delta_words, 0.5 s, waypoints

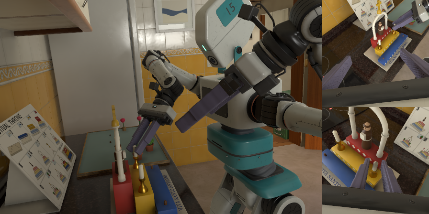R -107 306 784, -54 65 -54, -71 0 71, 30. L 68 140 520, -65 64 41, 54 0 84, 128. Base. Camera 450, -2 22 98, 100 8 0

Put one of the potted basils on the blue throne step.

R right 13 up 53 away 76 tipnear 1 ccw 8 tipleft 1 open 27 L right 0
